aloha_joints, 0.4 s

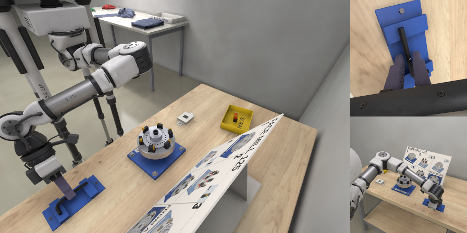R joints -18 102 98 117 112 85 164, 687 -272 842, 50 4 -87, 86 5 50, 15. Torso joints 559. Base. Camera 1058 -245 1329, -52 57 -64, 72 69 2
[-0.308, 1.776, 1.709, 2.039, 1.961, 1.487, 2.869, 0.14, 0.559, 0.000, 0.000, 0.000]

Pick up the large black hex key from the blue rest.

[-0.309, 1.778, 1.708, 2.040, 1.959, 1.488, 2.868, 0.00, 0.559, 0.000, 0.000, 0.000]
